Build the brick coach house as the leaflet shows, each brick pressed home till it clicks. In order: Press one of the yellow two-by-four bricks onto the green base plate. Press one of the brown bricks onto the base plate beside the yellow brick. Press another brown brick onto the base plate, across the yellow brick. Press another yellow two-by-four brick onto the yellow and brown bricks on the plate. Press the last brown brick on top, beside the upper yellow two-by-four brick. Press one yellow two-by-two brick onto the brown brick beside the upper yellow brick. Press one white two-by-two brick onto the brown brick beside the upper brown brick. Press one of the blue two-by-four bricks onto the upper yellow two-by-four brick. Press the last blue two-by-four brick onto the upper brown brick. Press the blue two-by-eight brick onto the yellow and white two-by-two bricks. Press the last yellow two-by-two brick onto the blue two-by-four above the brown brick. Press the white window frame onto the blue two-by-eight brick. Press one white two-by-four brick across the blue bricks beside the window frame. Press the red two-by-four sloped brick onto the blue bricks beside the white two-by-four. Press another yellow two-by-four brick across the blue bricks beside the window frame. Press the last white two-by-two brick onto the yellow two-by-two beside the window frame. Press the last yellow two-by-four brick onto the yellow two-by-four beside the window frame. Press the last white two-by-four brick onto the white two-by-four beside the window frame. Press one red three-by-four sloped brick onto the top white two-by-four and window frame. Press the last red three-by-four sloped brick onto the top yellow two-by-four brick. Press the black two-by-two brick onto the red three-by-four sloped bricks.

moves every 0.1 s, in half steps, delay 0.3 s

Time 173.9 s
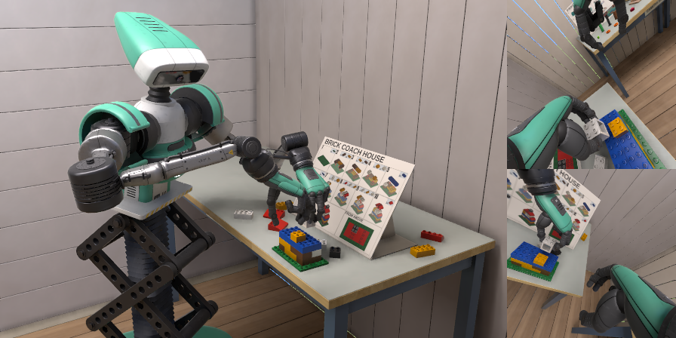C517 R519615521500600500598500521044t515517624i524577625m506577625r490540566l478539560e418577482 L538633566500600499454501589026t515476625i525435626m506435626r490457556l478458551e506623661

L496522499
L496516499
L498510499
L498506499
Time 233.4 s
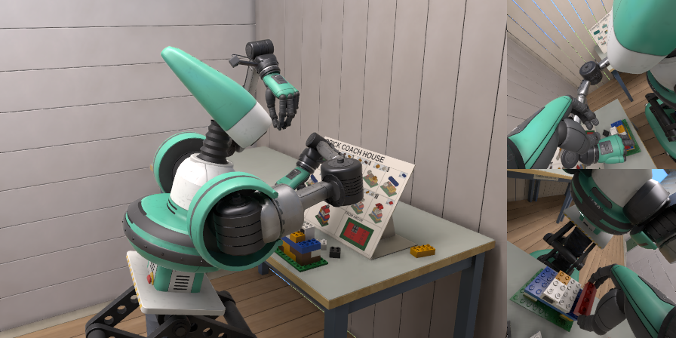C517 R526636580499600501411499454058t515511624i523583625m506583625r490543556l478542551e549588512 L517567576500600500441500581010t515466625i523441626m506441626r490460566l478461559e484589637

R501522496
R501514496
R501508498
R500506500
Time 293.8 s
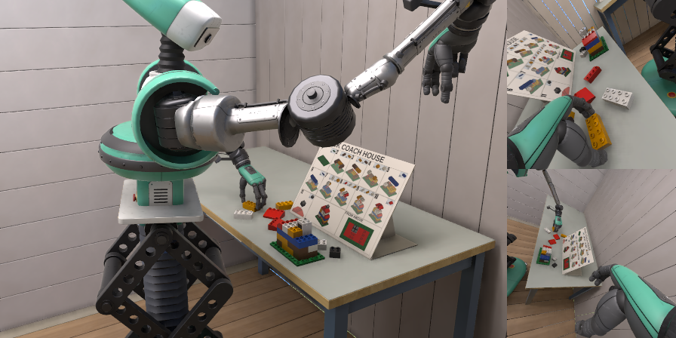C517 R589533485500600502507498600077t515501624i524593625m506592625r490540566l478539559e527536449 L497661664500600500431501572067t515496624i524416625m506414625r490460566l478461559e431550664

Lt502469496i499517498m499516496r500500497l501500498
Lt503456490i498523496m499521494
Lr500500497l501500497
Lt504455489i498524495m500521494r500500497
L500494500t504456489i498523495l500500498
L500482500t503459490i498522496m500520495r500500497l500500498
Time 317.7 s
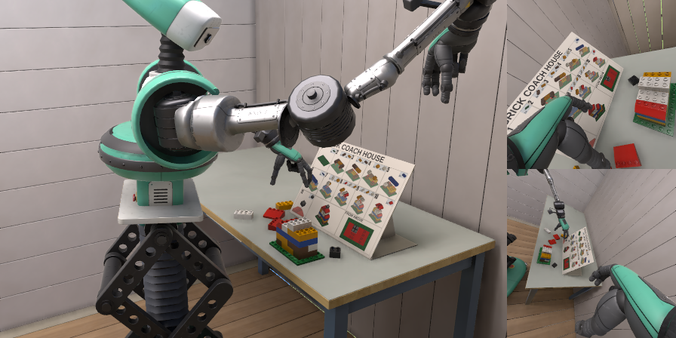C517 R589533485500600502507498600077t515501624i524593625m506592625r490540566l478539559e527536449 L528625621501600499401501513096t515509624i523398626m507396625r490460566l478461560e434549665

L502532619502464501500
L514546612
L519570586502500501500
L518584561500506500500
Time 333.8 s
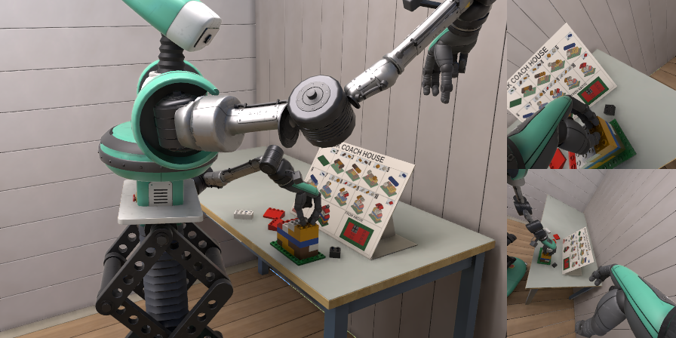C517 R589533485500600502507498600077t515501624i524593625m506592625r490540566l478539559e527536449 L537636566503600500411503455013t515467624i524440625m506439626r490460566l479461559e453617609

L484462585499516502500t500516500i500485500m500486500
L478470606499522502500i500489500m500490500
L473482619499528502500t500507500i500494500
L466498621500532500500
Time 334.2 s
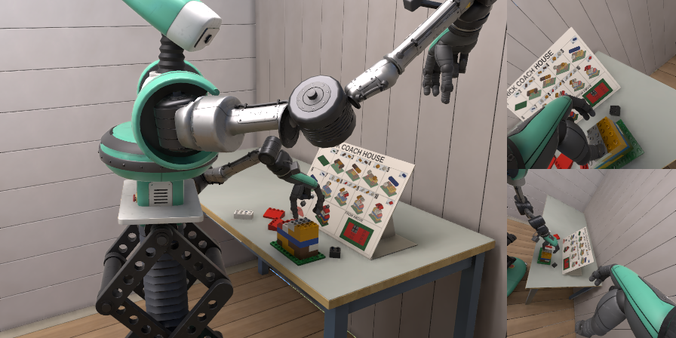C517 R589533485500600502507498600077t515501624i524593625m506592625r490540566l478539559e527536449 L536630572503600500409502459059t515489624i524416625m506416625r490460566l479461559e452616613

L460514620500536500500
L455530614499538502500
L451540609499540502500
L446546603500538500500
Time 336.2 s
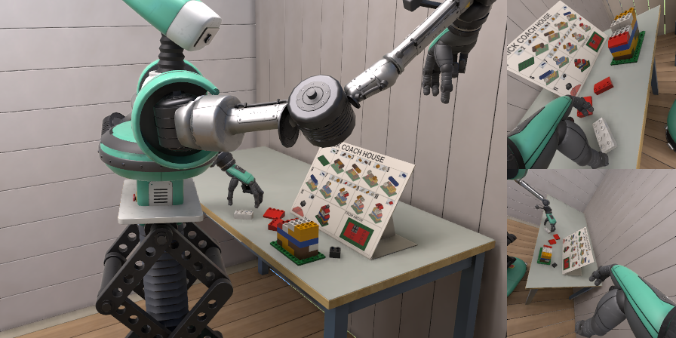C517 R589533485500600502507498600077t515501624i524593625m506592625r490540566l478539559e527536449 L490652644500600500402500520080t515501625i524406625m506406625r490460566l479461559e390584627

L499532502
L499542502
L498538499
L500526500
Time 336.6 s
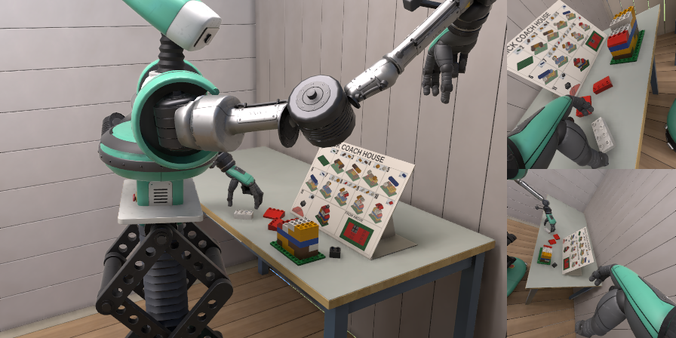C517 R589533485500600502507498600077t515501624i524593625m506592625r490540566l478539559e527536449 L490654644500600500402500520080t515501625i524406625m506406625r490460566l479461559e390584627

L500514500
L500506500
hold
hold
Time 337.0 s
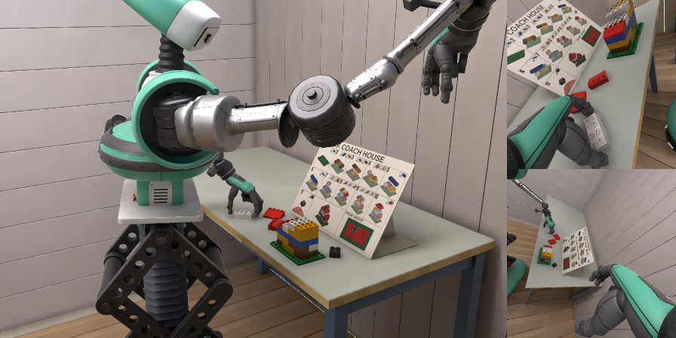C517 R589533485500600502507498600077t515501624i524593625m506592625r490540566l478539559e527536449 L490661644500600500402500521080t515501625i524406625m506406625r490460566l479461559e391586627

Lt500498500i500503500m500503500
L498500499t500493500i500509500m500509500
Lt500489500i500512500m500512500
Lt500489500i500512500m500512500
Lt500490500i500505500m500505500
Lt500495500
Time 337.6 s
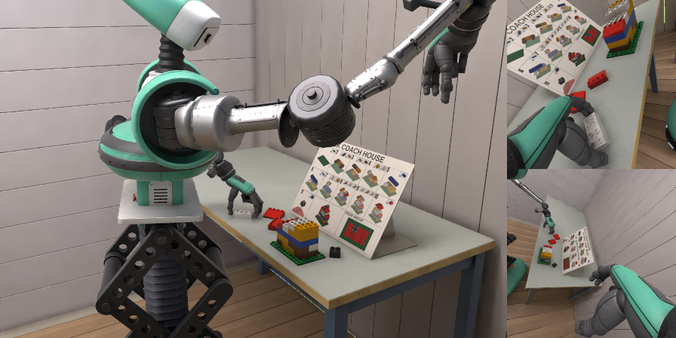C517 R589533485500600502507498600077t515501624i524593625m506592625r490540566l478539559e527536449 L490661644500600500402500521075t515499625i524409625m506409625r490460566l479461559e392587627

Lt502478498i499510499m500510498r500500498l500500498
Lt503462493i498519498m499518496r500500497l501500497
Lt503457490i498522497m499521495
Lt503456488i498524496m499522494r500500497l501499497
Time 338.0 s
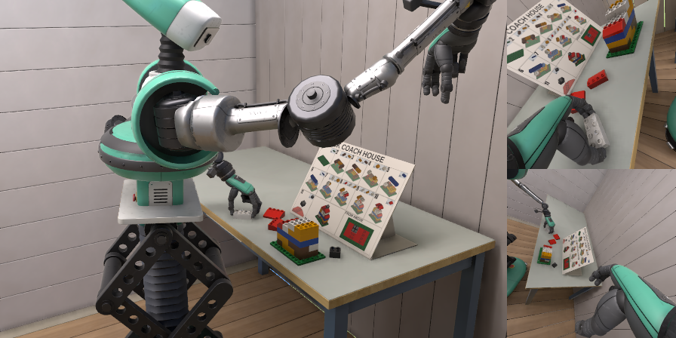C517 R589533485500600502507498600077t515501624i524593625m506592625r490540566l478539559e527536449 L490661644500600500402500521060t515492625i524417625m506417625r490460566l479461559e392587627

Lr500500497
Lt503457488l500500498
Lt503460490i499522496m500521495r500500497l500500498
Lt502464492i499520497m500519496l500500498
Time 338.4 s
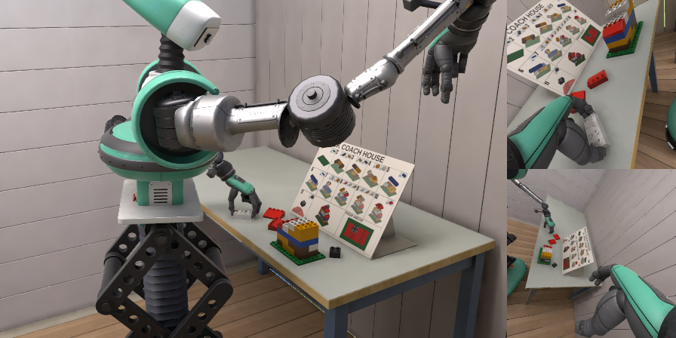C517 R589533485500600502507498600077t515501624i524593625m506592625r490540566l478539559e527536449 L490661644500600500402500521057t515490625i523418626m506418625r490460562l479460556e392587627

L500498500t502471495i499516498m500515497r500499497l500499498
L500488500t501474496i499514498m500513497l500499498
L501476498500498500500t501477497i499513499m500512498
L508462492500496500500t501478498i499512499m500511498r499499499
L522450481500494500500t502477497m499512497l500499499
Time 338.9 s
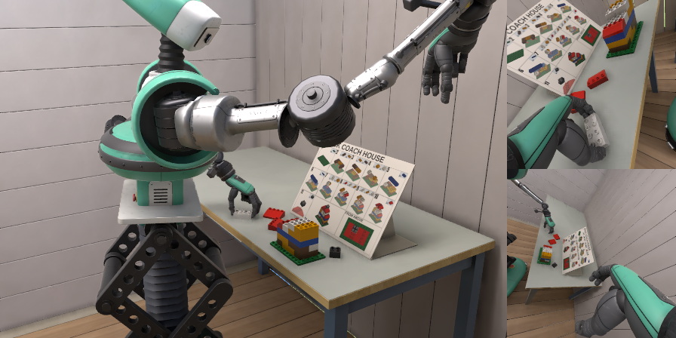C517 R589533485500600502507498600077t515501624i524593625m506592625r490540566l478539559e527536449 L490661644500600500402500521058t515491625i524418626m506418625r490460558l479460553e392587627

L542444460500490500500t502471495i499515498m499514497
L562444443500484500500t503464493i498518497m499517496r500499499
L576444430498480499500t503461491i498520496m499519495
L583440428498476499500t503460491r500499499e558564494
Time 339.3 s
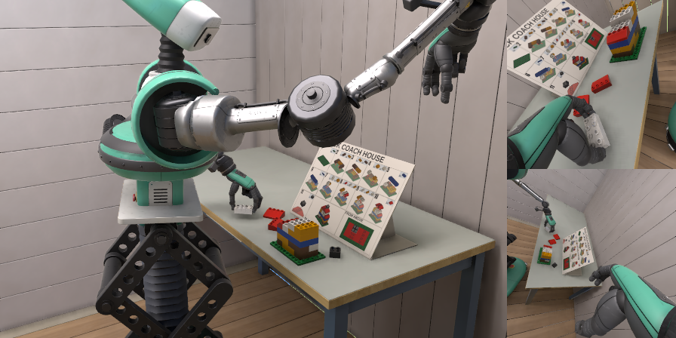C517 R589533485500600502507498600077t515501624i524593625m506592625r490540566l478539559e527536449 L492655642500600500402500518058t515492625i524419626m507418625r490459557l478459551e391586627

L585440428500474500500t503461491e573570492
L585440428500470500500t503463492i499519497m500518495
L582442423500468500500t503465493i499518498m500517496r500499500
L576448415500468500500t502467494i499517498m500516496
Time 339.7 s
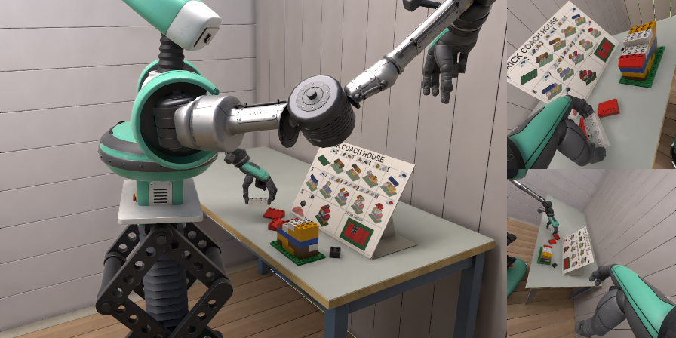C517 R589533485500600502507498600077t515501624i524593625m506592625r490540566l478539559e527536449 L505643630500600500400500506058t515491624i523419625m506418625r490458556l478458551e398594626

L561458403500466500500t502469495i499516498m500515497
L546468395501466498500t502471495i499515498m500514497
L529482390501466498500t502472496i499514498
L515492394500470500500m499513497
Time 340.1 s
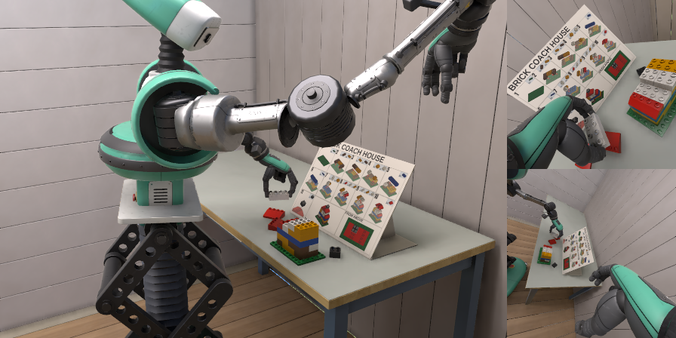C517 R589533485500600501507499600077t515501624i524593625m506592625r490540566l478539559e527536449 L522632614500600499401500485058t515491625i524419626m506418625r490457556l478458551e417608624

L505502408500474500500t502473496
L504508428500480500500t502470495i499515498m499514497
L502514455500488500500t502468495i499516498m500515497
L500514477498494499500t502466494i499517498m500516496
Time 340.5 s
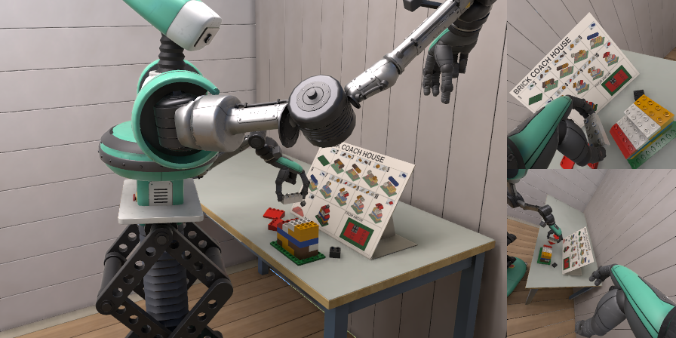C517 R589533485500600502507499600077t515501624i524593625m506592625r490540566l478539559e527536449 L529627593501600499407500463058t515491625i524419625m506418625r490457556l478458551e433617611

L500510494
L499504498
hold
L500500500
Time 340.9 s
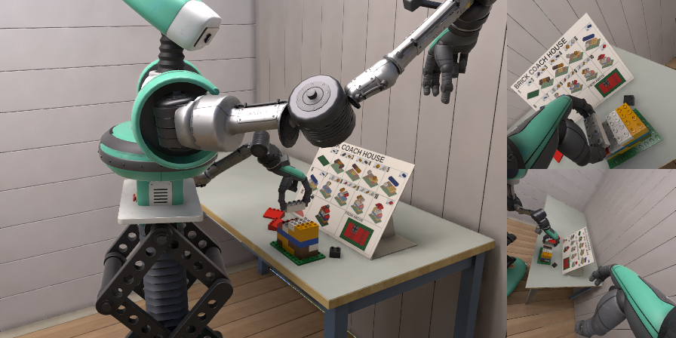C517 R589533485500600502507498600077t515501624i524593625m506592625r490540566l478539559e527536449 L529629582501600499412501453058t515491624i524419625m507418625r490457556l478458551e437619604

hold
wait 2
L502512501501498502500
L504524499501496502500t503467494
L505530497
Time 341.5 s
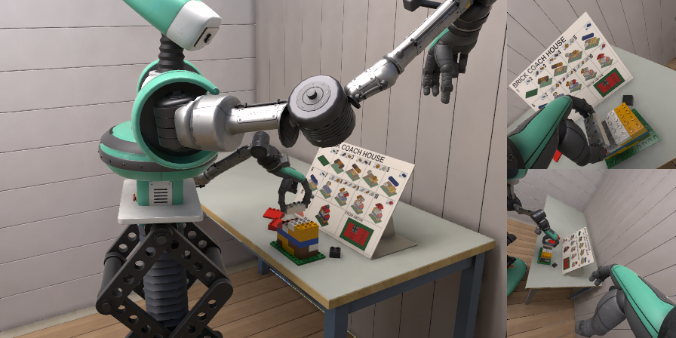C517 R589533485500600502507498600077t515501624i524593625m506592625r490540566l478539559e527536449 L529630582501600499412500453058t515491624i524419626m507418625r490457556l478458551e436619604

L502526499
L501524498
L501522496
L501516496
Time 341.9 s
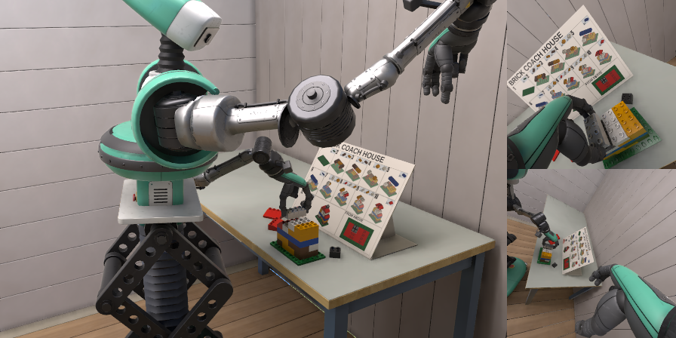C517 R589533485500600502507498600077t515501624i524593625m506592625r490540566l478539559e527536449 L530634582500600499412500452058t515491624i524419626m507418625r490457556l478458551e436619603

L501508498
L500504500
L500506500
hold
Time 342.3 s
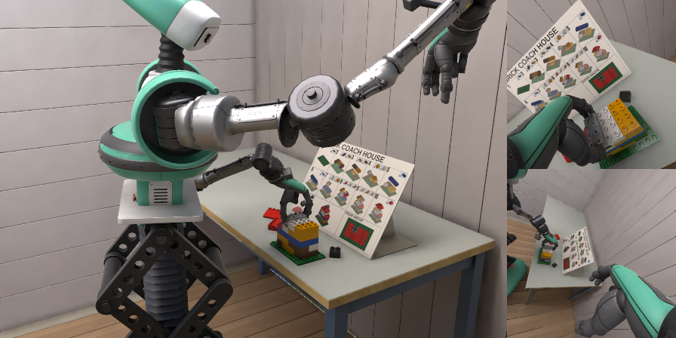C517 R589533485500600502507498600077t515501624i524593625m506592625r490540566l478539559e527536449 L530638581500600499412500452058t515491624i524419626m507418625r490457556l478458551e435619603

hold
hold
hold
hold
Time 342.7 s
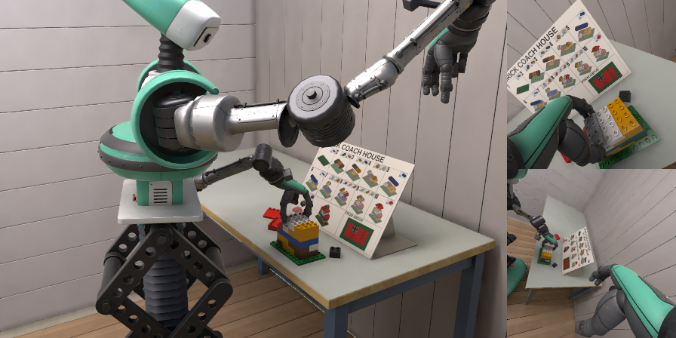C517 R589533485500600502507498600077t515501624i524593625m506592625r490540566l478539559e527536449 L530639581500600499412500452058t515491624i524419626m507418625r490457556l478458551e434618603

L500504500
L500508500
L498512499
L500516500
L500520500
L500524500
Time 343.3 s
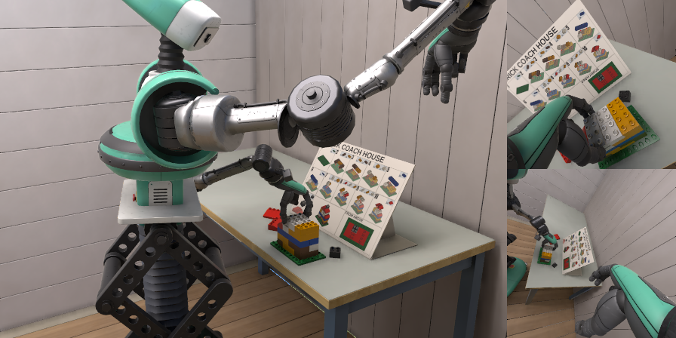C517 R589533485500600502507498600077t515501624i524593625m506592625r490540566l478539559e527536449 L530639581501600499412500452058t515491624i524419626m507419625r490457556l478458551e434618603

L498524501t504467494i498516497m499515497
hold
hold
hold
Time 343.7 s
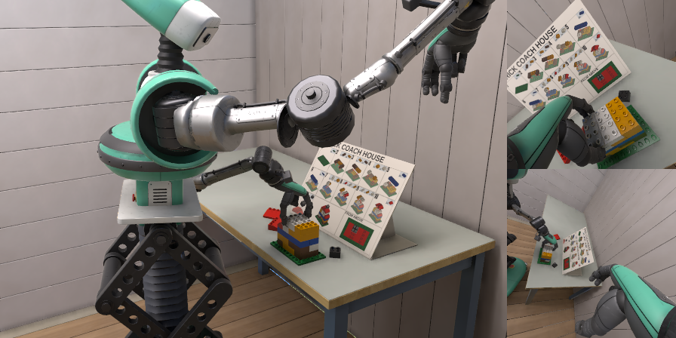C517 R589533485500600502507498600077t515501624i524593625m506592625r490540566l478539559e527536449 L530641581501600499412501452058t514492624i524419626m507419625r490457556l478458551e434618603

L498514501
Lt503475497i499511499m500511498
L498508501t501491500i500504500m500504500
L498502501t500501500i500499500m500499500
L498500499t500501500i500499500
L498496499t500502500i500499500m500499500
L500486500t500502500i500498500m500498500
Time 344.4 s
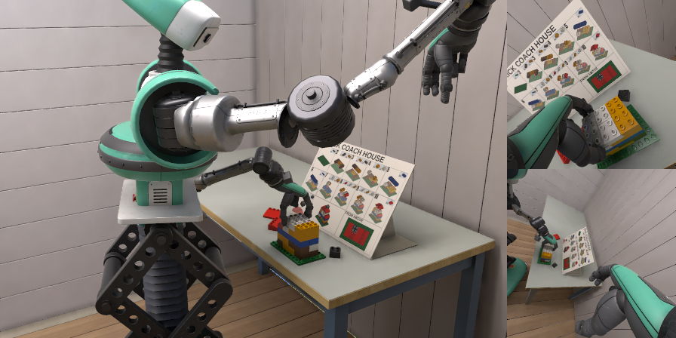C517 R589533485500600502507498600077t515501624i524593625m506592625r490540566l478539559e527536449 L530641581501600499412500452059t515492624i524419625m506418625r490457556l478458551e433618603

L502472501t500505500i500494500m500495500r500501501l500501501
L502458501501500498500t500506500i500490500m500491500r500500503
L500452500t500504500i500492500r500501504l501502505
L500458500t500501500r500501503l500501503
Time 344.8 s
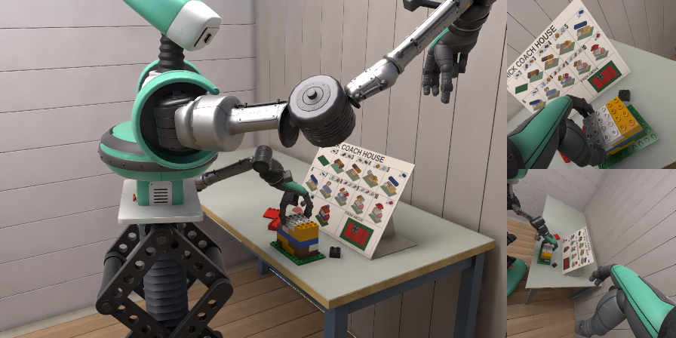C517 R589533485500600502507498600077t515501624i524593625m506592625r490540566l478539559e527536449 L530639581500600499412500452064t515495624i524416625m506416625r490457556l478458551e434618603

L500470500r500502506l501501506
L500484500t500499500
Lr500501505l501501504
Lr500500502
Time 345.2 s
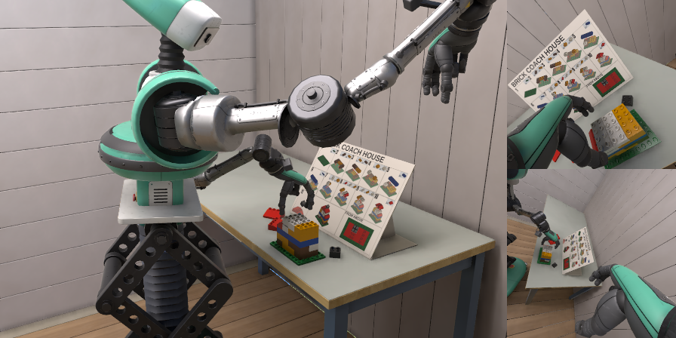C517 R589533485500600502507498600077t515501624i524593625m506592625r490540566l478539559e527536449 L530631581501600500412501452077t515500624i524407625m506408625r490458560l478460555e437619602

hold
Lr500500501
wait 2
L500502500t500494500i500507500m500506500
L498506499500502500500t500488500i500512500m500511500
L496508501t500488500i500513500m500512500
L496508501500502500500t500489500i500513500m500512500
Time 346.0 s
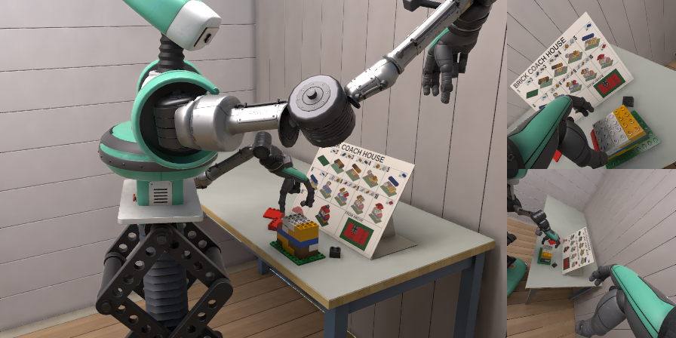C517 R589533485500600502507498600077t515501624i524593625m506592625r490540566l478539559e527536449 L530630581501600500412501452077t515499624i524407625m506408625r490460566l479461559e438619602

L496506501t500489500i500512500m500512500
L498506499500502500500t500490500i500512500m500512500
L498504499t500491500i500512500m500512500
Lt500490500i500511500m500512500
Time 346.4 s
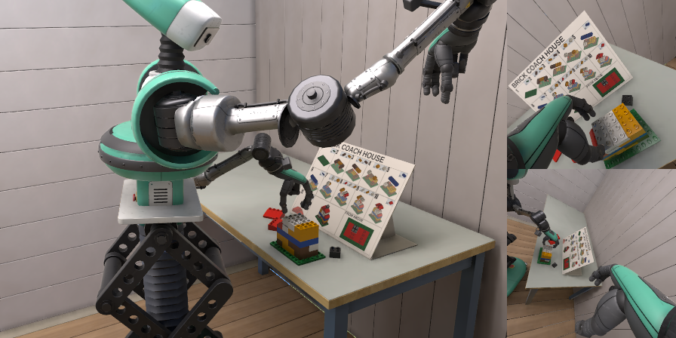C517 R589533485500600502507498600077t515501624i524593625m506592625r490540566l478539559e527536449 L530631581501600500412501453051t515487624i524422625m506421625r490460566l479461559e437619602

Lt500490500i500505500m500505500
Lt500491500i500504500m500505500
Lt501492498i499506499m500505499r500500499
Lt500499500i500502500m500502500r500501500
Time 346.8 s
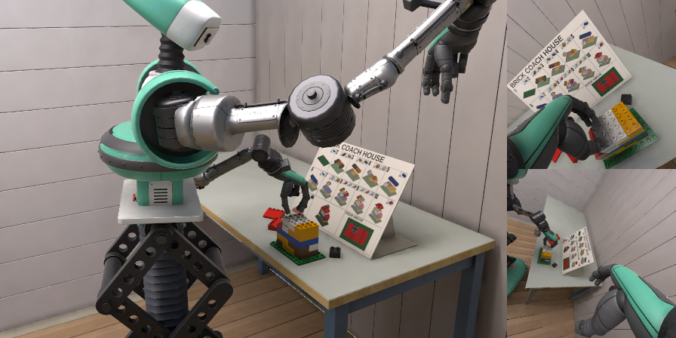C517 R589533485500600502507498600077t515501624i524593625m506592625r490540566l478539559e527536449 L529632581501600500411501453024t515475624i524437625m506436625r490460566l479461559e436619603

Lt500495498i499502499m500502499r500500499
L500502500t500501501i500498501m500499501r500500501
L500506500t500497499i500502499m500502499r500500499e500500508
L499510502t501491497i499505498m500505498r500500497l500500498
